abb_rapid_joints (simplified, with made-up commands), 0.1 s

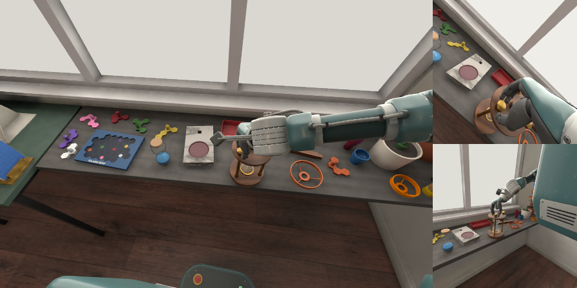R joints 105 34 -119 126 46 -62 95, 469 -12 197, 0 1 -100, 97 23 0, 29, tips 15 24 124, 24 68 126, 7 67 125, -10 43 56, -22 41 51. Torso joints 717. Base. Camera 126 9 670, 59 11 -80, 18 -98 0
MoveAbsJ [104.8,34.2,-119.3,126.1,46.4,-62.5,94.5], v10, fine, tool0;
g_MoveTo 28.8;
Set_thumb [15.4,24.1,124.1];
Set_index [24.5,68.2,125.9];
Set_middle [6.7,67.4,125.4];
Set_ring [-10.1,42.7,56.2];
Set_little [-21.8,41.5,50.8];
Set_torso [716.9];
Set_base [0.0,0.0,0.0];

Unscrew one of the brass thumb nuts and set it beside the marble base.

MoveAbsJ [102.2,26.7,-115.6,124.0,51.8,-81.1,116.6], v300, fine, tool0;
g_MoveTo 30.0;
Set_thumb [15.5,24.2,124.2];
Set_index [23.5,69.3,125.9];
Set_middle [6.7,69.0,125.4];
Set_ring [-10.1,41.7,60.2];
Set_little [-20.8,39.5,55.8];
Set_base [-0.1,0.1,0.0];
